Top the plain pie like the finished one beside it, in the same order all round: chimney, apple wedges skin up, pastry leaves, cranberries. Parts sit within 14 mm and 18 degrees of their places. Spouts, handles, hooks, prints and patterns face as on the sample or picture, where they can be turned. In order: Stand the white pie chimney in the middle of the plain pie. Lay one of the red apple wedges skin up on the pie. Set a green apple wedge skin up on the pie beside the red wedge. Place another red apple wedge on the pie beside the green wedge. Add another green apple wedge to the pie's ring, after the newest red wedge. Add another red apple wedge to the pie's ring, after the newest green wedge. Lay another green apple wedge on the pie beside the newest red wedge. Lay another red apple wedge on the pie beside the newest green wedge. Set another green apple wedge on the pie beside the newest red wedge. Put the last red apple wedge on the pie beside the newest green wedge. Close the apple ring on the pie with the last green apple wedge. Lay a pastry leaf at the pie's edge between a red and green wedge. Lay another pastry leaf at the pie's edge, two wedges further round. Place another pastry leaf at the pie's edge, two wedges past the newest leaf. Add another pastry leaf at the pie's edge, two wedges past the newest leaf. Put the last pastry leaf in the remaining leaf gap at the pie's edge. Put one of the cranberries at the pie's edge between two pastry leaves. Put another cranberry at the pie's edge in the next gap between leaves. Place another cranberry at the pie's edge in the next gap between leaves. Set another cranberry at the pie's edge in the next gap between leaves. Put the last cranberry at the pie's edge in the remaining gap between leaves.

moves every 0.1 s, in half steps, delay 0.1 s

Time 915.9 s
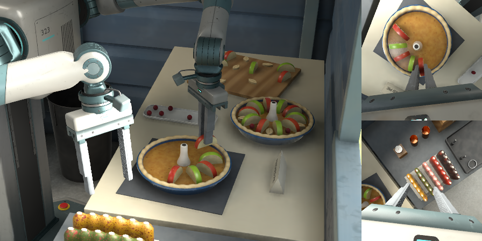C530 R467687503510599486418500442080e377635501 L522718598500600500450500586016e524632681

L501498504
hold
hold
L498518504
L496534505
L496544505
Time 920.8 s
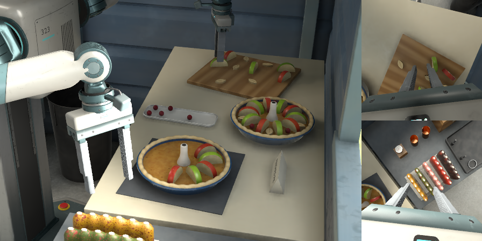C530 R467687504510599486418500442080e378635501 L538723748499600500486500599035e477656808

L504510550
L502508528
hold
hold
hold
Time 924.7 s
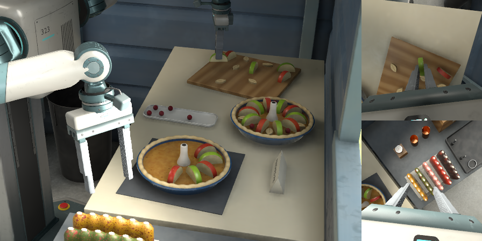C530 R467687504510599486418500442080e378635501 L537723750500600500498500600016e476657809

L474488368498538501500
L473490369498540501500e583462437
L474492371498542501500e586460428
L474492371498542501500e586458421
L473492369498542501500
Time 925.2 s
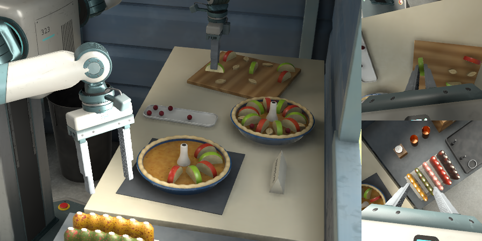C530 R467687503510599486418500442080e378635501 L533721722500600501527499596016e493650797

L474492368498544501500
L474490368498544501500
L474490371497546499500e577468388
L474492371497546499500
L474492371497546499500
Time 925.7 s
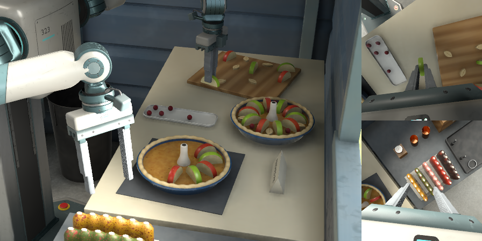C530 R467687503510599486418500442080e378635501 L527720693500600501557499582016e512642776

L474492371498546501500
L475492370500546500500e555478367
L475492370500546500500
L475490370497544499500
L474490371497544499500
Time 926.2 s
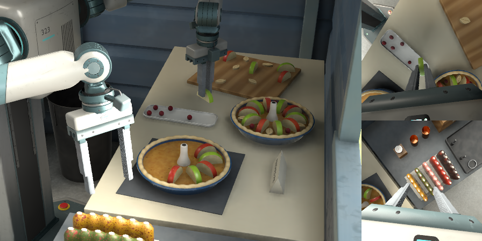C530 R467687503510599486418500442080e377635501 L522718665500600501582499558016e525637748

L475492372497544499500e523492365
L474492371498544501500
L474492371498542501500
L475492372498542501500
L476492374497542499500
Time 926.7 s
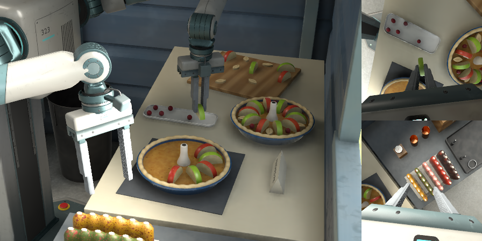C530 R467687503510599486418500442080e377635501 L517717636499600501596500528016e530635718

L478492380499540498500
L478494392499538498500e486506389
L481498410497536499500e485506409
L487508437497536499500
L492514462497532499500
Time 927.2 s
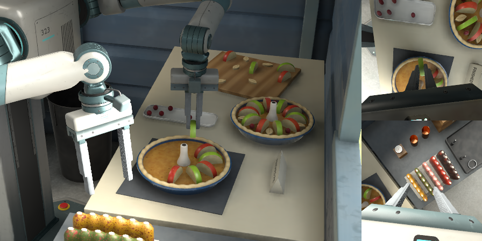C530 R467687503510599486418500442080e377635501 L512716610500600501600500498016e528636693

L496514483497522499500
L498506494
hold
hold
hold
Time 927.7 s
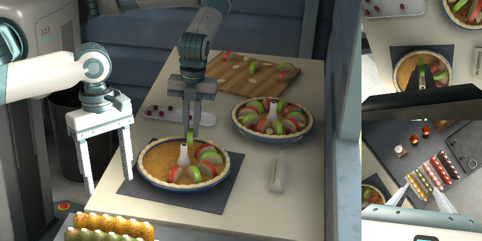C530 R467687503510599486418500442080e377635501 L512718605500600500599500483016e527638688

hold
hold
L501498504
L500498507
hold
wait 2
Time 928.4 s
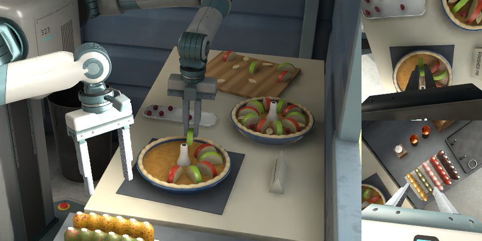C530 R467687503510599486418500442080e377635501 L512718605500600500599500483016e527638688

hold
L499518503
L499534503
L499544503
L501538502
L499526503
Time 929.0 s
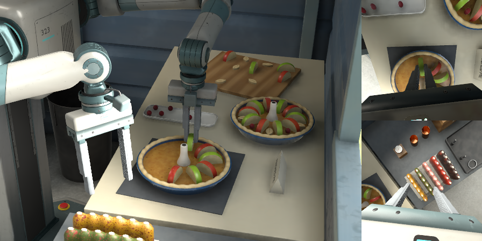C530 R467687503510599486418500442080e377635501 L512724605500600500599500483016e528641688

L499514503
hold
L499500503500500500510
L498500501500500500507
hold
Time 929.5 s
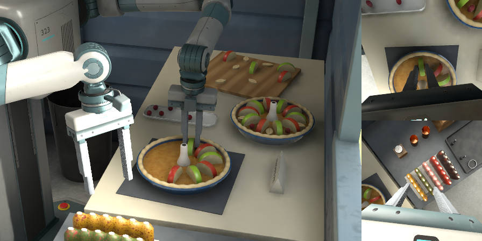C530 R467687503510599486418500442080e377635501 L512726606500600500599500483026e528643688

hold
L499498503
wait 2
L499486503
L499472503
L499458503
L502452506
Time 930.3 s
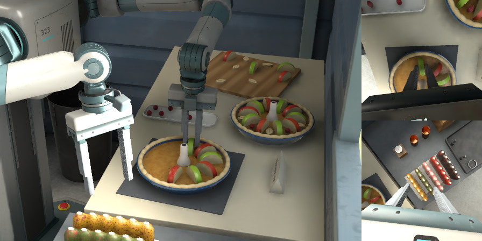C530 R467687503510599486418500442080e377635501 L512725605500600500599500483023e528642688

L516452528
L534456554500502500500
L555464586500504500500
L567474604500506500512e513488602
L575482616500508500500e510492611
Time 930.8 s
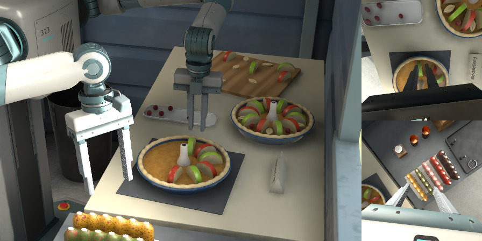C530 R467687503510599486418500442080e377635501 L517716613500600500598500482023e529638697

L576484618500510500500
L576488618500512500500
L576490618503512501500
L577494619503514501500
L579496618502516499500
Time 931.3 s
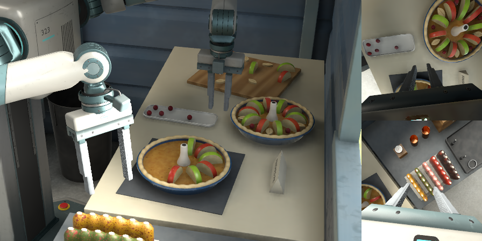C530 R467687503510599486418500442080e377635501 L534712638500600500597500475035e530637723

L577498619500516500500e483508598
L577498619500516500500
L577496619500518500500
L576498618502518499500
L578498616502518499500
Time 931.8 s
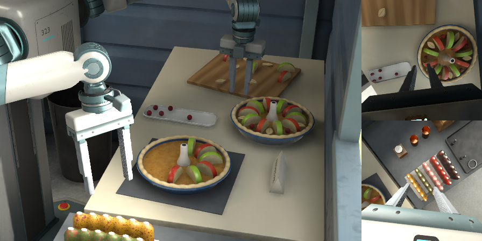C530 R467687503510599486418500442080e377635501 L551712663499600500593501463035e526640745

L578498616502518499500
L579500618502518499500
L577504619502518499500e480512549
L576512618500518500500e481514544
L575518616499516498500e484514537
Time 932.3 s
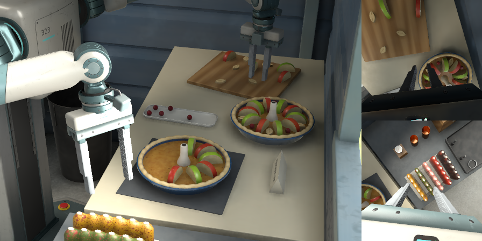C530 R467687503510599486418500442080e377635501 L568712688499600500587501450035e521643759

L574524614501516497500e489516527
L576528613501514497500
L576530613502514499500
L572530611502512499500
L564528599502510499500
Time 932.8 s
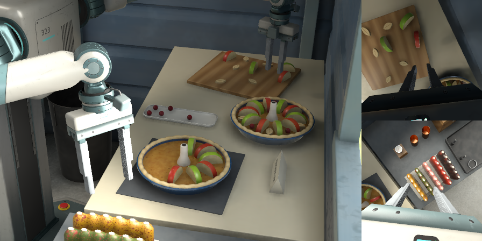C530 R467687503510599486418500442080e377635501 L585718713499600500580500441035e518647766

L554526584501508497500
L541524562501506497500
L528520542
L514512522502502499500
hold
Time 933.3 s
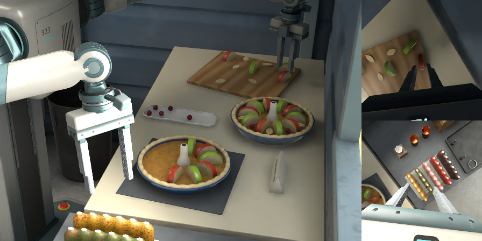C530 R467687504510599486418500442080e377635501 L596724730499600500577500436035e519651766

hold
hold
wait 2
L497498499
L496496498
hold
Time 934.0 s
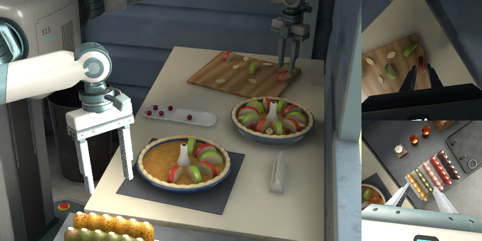C530 R467687503510599486418500442080e377635501 L597725731500600500577500436035e519651765

hold
L497498499
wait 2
L498514501
L497530502
L497538502
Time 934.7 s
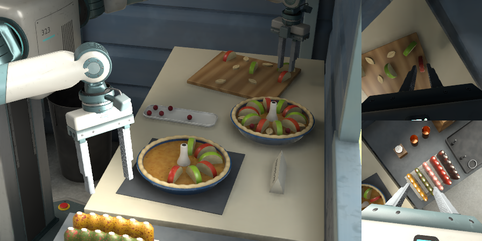C530 R467687503510599486418500442080e377635501 L597725731500600500577500436035e519651765

L497534502
L497522499
L497512499
hold
hold
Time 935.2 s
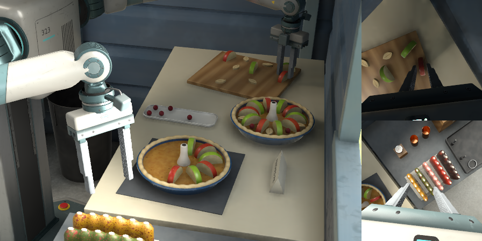C530 R467687503510599486418500442080e377635501 L597732731500600500577500436035e519654765

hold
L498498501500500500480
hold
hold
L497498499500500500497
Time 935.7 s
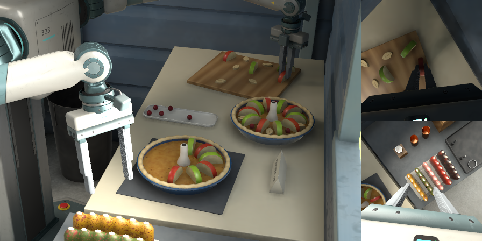C530 R467687503510599486418500442080e377635501 L597732731500600500577500436016e519654765

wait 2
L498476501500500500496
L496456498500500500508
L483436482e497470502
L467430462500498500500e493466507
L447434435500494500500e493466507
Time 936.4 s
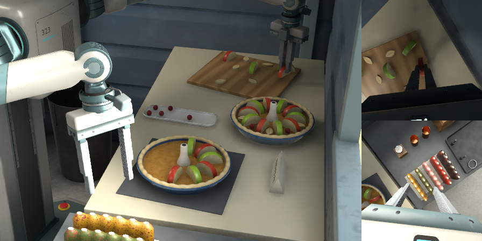C530 R467687504510599486418500442080e377635501 L596725730500600500577500436016e519652766

L432444413500492500500e495472503
L422456401500488500500e497480499
L417462394498486501500e503482491
L414466394499482503500e508480480
L414468394499480503500e513480472
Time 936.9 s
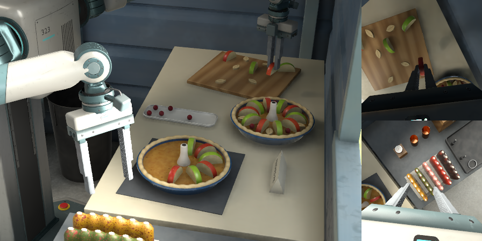C530 R467687503510599486418500442080e377635501 L581714710501600501581500442016e517646768

L414472394498478501500e515482468
L413478392498476501500e518482462
L413486392498474501500e521482452
L415490391498472501500
L415496391498472501500
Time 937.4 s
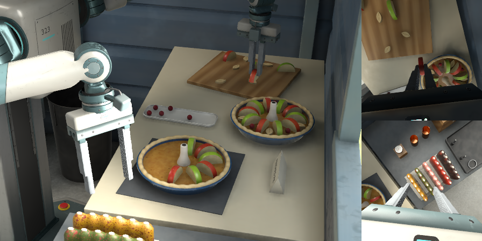C530 R467687503510599486418500442080e377635501 L563710686500600501590500457016e520641761

L415498391498472501500
L413500392498470501500
L413498392498470501500e525484418
L413498392500470500500e524482410
L414500394500470500500e522482403
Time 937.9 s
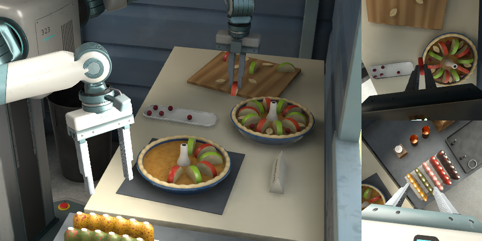C530 R467687503510599486418500442080e377635501 L545709662500600500598500478016e525638747

L414502394500472500500e520488400
L414504394498472501500e515486393
L414508394498472501500
L414512394498474501500
L414514394498476501500
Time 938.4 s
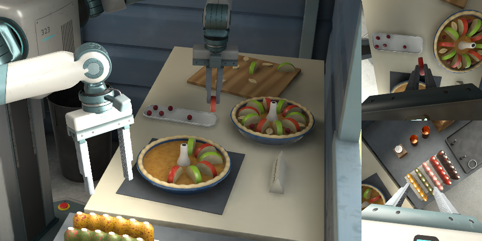C530 R467687503510599486418500442080e377635501 L526711639500600501600500500016e529634725

L414514394498478501500
L418512396498480501500
L421512399497482499500e486500382
L427514409497484499500e482500390
L437516424499488498500
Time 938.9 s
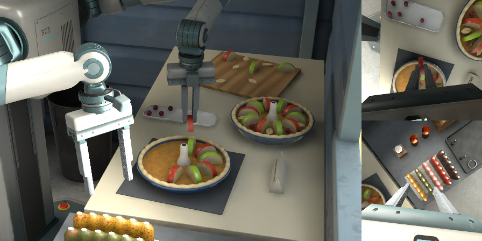C530 R467687503510599486418500442080e377635501 L509714615500600501599500515016e529634699

L454518446500492500500
L471518467498494501500
L484514484
hold
hold
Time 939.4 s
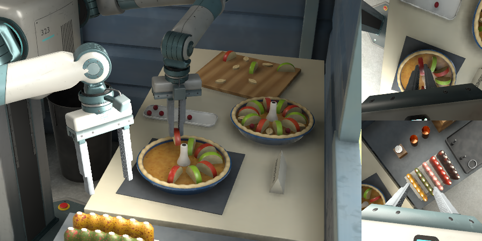C530 R467687503510599486418500442080e377635501 L501718605500600500598500521016e526635685

hold
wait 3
L501498504
hold
L501498504
hold
